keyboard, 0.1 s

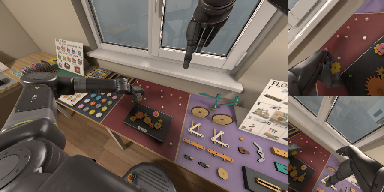R 138 143 299, 0 100 0, 40 0 92, 96, tips 15 -12 123, 21 106 124, 4 106 125, -13 107 122, -28 104 102. L -50 532 451, 1 100 0, -61 0 -79, 22, tips 17 -21 106, 17 -72 108, 6 -44 69, -10 -41 61, -22 -40 55. Camera 575, -2 74 67, 100 3 0

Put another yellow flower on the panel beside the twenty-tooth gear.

L> f1 s12 e2 x3
